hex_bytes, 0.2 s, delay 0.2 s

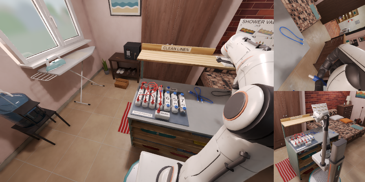R 567 374 320, -6 90 -44, 98 -1 -17, 0, tips 24 52 154, 27 78 156, 9 64 88, -14 61 79, -31 59 72. Base. Head 14 43. Camera 1541, 0 69 73, 100 0 0

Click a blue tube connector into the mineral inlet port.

7F77FA7E57FA7FB827FF8800800800800800800800800800800800800800800800800800800800800
